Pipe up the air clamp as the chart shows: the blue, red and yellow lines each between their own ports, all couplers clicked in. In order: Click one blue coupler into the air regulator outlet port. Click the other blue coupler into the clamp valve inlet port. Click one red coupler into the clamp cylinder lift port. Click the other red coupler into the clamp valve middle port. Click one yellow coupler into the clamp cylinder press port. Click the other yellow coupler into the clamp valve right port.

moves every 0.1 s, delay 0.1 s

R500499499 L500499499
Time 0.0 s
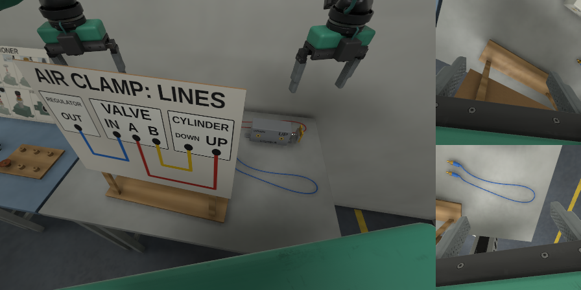C551 R561573349500600499599500517110e629500287 L427572356500600501599500517110e367530284 E491550

R500498499 L500498499
R500494498e498495502 L500495498e501496502
R500489498e498490502 L500490498e501491501
R500485498e498485503 L500485498e501486502
R500482499e498481503 L499481499e501483502
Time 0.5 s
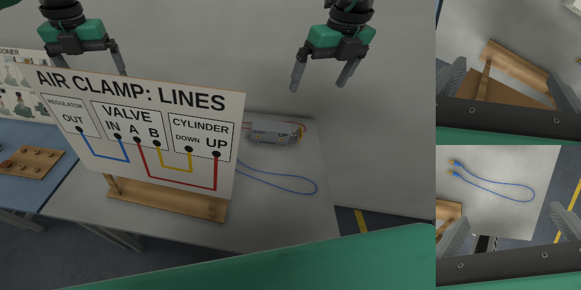C551 R561573348500600499599500517110e629500287 L427572356500600501599500517110e367529284 E491550

R499478499e498479503 L499477499e501480502
R499474499e498478502 L500474499e502478502
R500472499e498478501 L500473499e502477502
R500475498e498479501 L500476498e502479502
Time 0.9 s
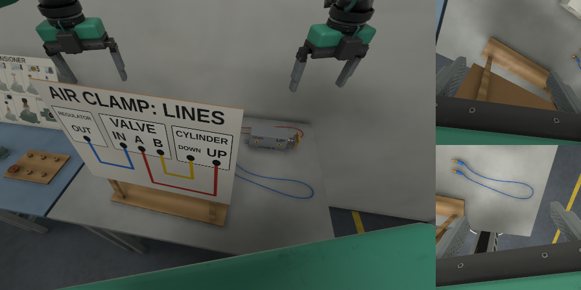C551 R561572348500600499599500517110e629500287 L427571356500600501599500517110e368529284 E491550

R500480498e498480502 L500480498e501482502
R500481499e498481503 L500480499e501482502
R500481499e499481503 L500480499e501481502
R500479499e499480503 L500479499e501480502
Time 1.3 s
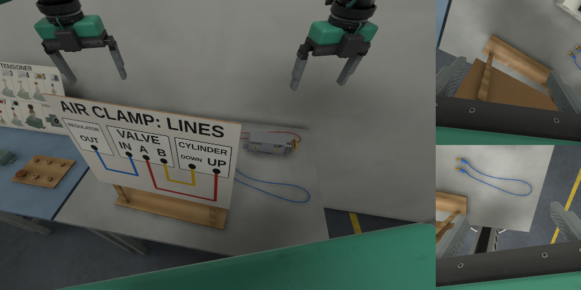C551 R561571348500600499599500517110e629499287 L427570356500600501599500517110e368529284 E491550

R500478498e498478502 L500478499e501480502
R500478498e498478502 L500479498e501480502
R500478498e498479503 L500479498e501480502
R500479499e498479503 L499479499e501480502
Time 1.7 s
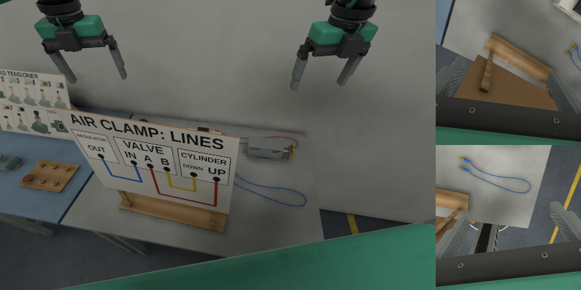C551 R561571348500600499599500517110e629499286 L427570356500600501599500517110e368529284 E491550

R500479499e498479503 L499478499e501480502
R500478499e498479503 L500478499e501479502
R500477499e498479503 L500477498e501479502
R500478498e498479503 L500478498e501479502
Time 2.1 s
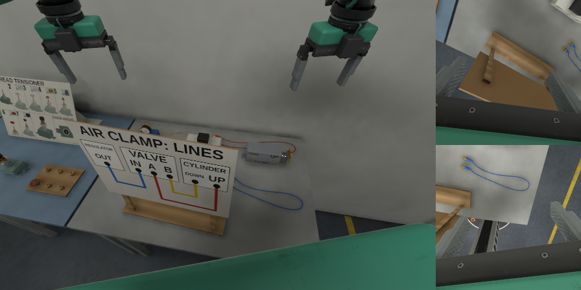C551 R561571348500600499599500517110e629499286 L427570356500600501599500517110e368529284 E491550

R499478498e498479503 L500479498e501479502
R499479498e498479503 L500479499e501480502
R500479499e498479503 L500479499e501480502
R500477499e498478502 L500477499e501479502
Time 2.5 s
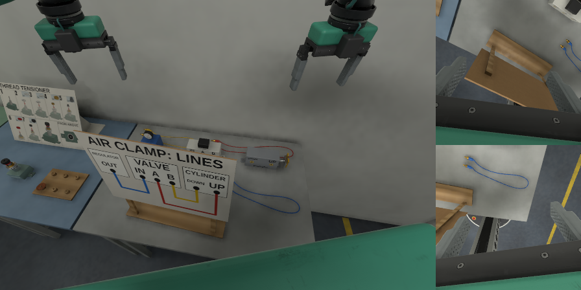C551 R561571348500600499599500517110e629500287 L427570356500600501599500517110e368529284 E491550

R500477499e498478502 L500477498e501479502
R500478498e498479503 L500478498e501480502
R500480498e498479503 L500480498e501480502
R500483498e498480504 L500483499e501481502
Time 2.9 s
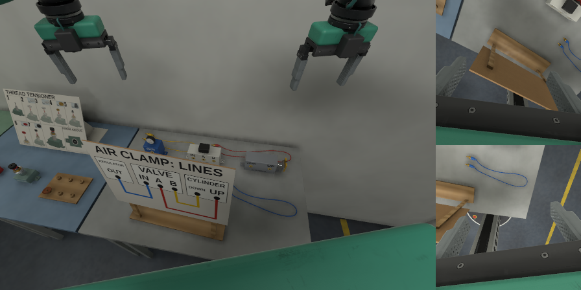C551 R561571348500600499599500517110e629500286 L427570356500600501599500517110e368529284 E491550

R500487499e498483504 L499487499e500484502
R500491499e498489504 L499491498e501491502
hold
hold
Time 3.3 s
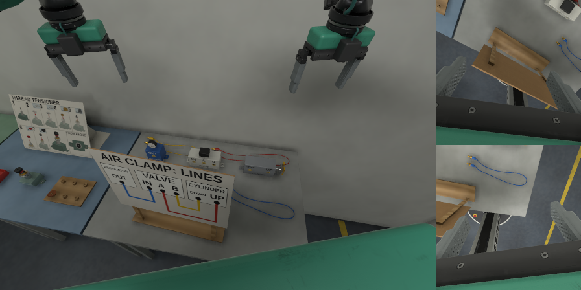C551 R561573348500600499599500517110e629500287 L427572356500600501599500517110e367530284 E491550

hold
hold
hold
hold
L500499499 B500501495
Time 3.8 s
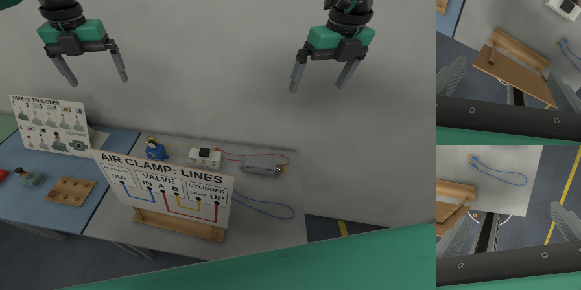C551 R561573348500600499599500517110e629500287 L427572356500600501599500517110e367530284 E491550

B500502487
B500503478
B500503470
B499505462
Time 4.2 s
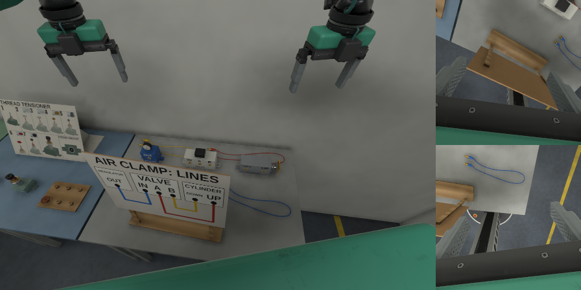C551 R561573348501600499599500517110e629500288 L427572356500600501599499517110e367530283 E491550

R501499498 B499506453
B500507445
B500508439
B499509434
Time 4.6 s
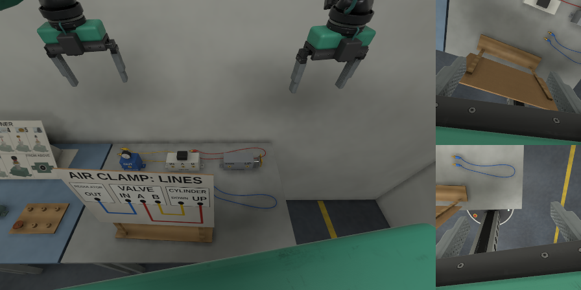C551 R561573348500600499599500517110e628500290 L427572356500600501599500517110e366530281 E491550

B499509429
B500509425
B500510421
B499510419
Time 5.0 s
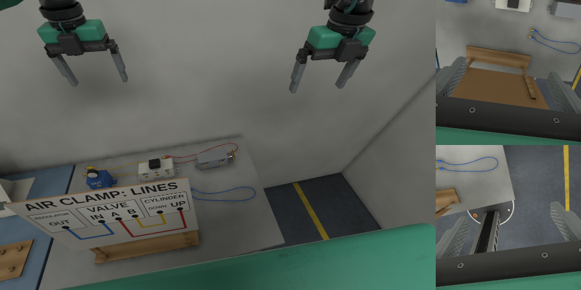C551 R561573348500600499599500517110e627500291 L427572356500600501599500517110e366530280 E491550

B499510419
B500511419
B500511419
B499510421
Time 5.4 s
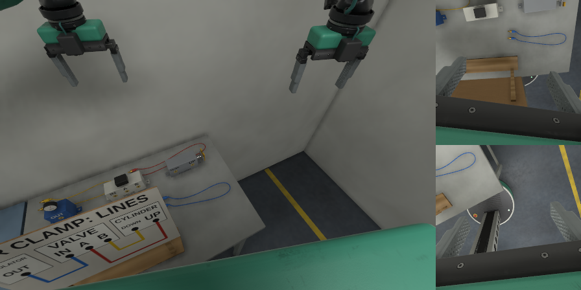C551 R561573348500600499599500517110e627500291 L427572356500600501599500517110e366530280 E491550

B499509424
B500509429
B500509434
B499508439
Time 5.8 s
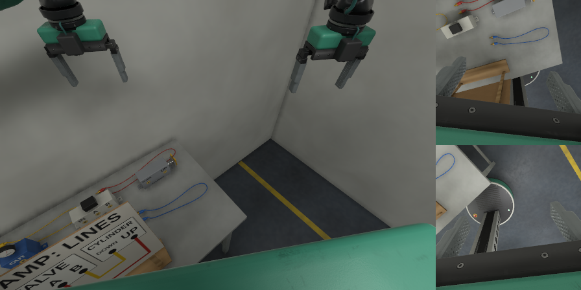C551 R561573348500600499599500517110e627500290 L427572356500600501599500517110e366530281 E491550

B499507446
B500506454
B500505462
B500504469
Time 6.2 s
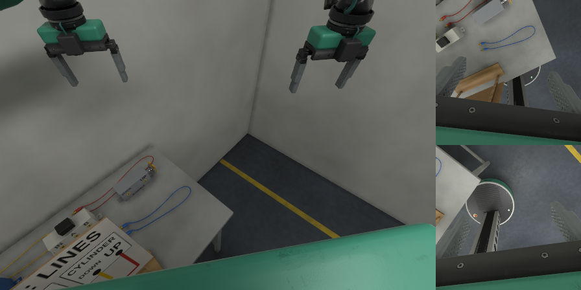C551 R561573348500600499599500517110e628500289 L427572356500600501599500517110e366530282 E491550

B500503478
B500501488
hold
hold
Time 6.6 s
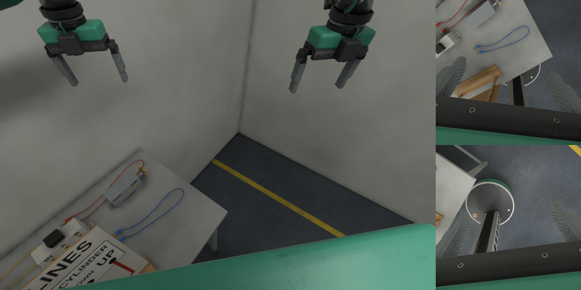C551 R561573348500600499599500517110e629500287 L427572356500600501599500517110e367530284 E491550

hold
hold
E512501
E536503
E569505
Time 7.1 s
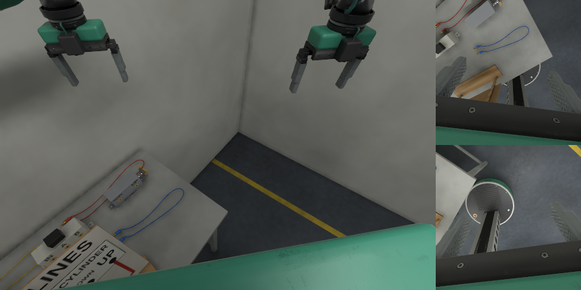C551 R562573348500600499599500516110e629500286 L428572357500600501599500516110e368530285 E491550

E601508
E627510
E642512
E645512
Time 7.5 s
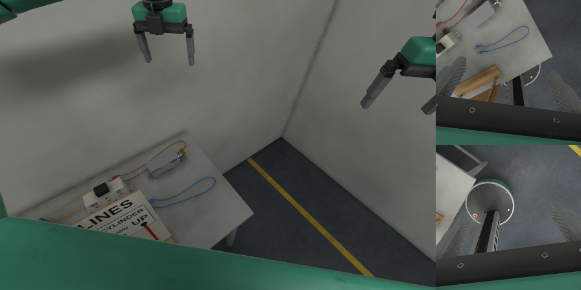C552 R601572318500600499598500479110e641499236 L480571375501600501598500479110e397529331 E513552

E636511
E616509
E585506
E550504
